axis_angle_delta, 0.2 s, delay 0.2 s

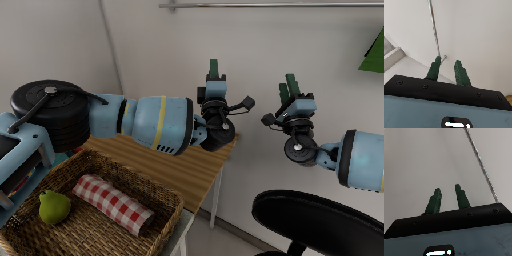R 699 -174 1213, 84 12 53, -52 -7 85, 33. L 676 43 1248, 87 13 48, 47 6 -88, 32. Base. Head 10 35. Camera 169 16 1392, 81 14 -57, 17 -98 0

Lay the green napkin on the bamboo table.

right position: -0.1 -0.1 0.0
left position: -0.1 -0.1 0.1
base: -0.9 -1.6 -11.6
head: -0.1 -0.2
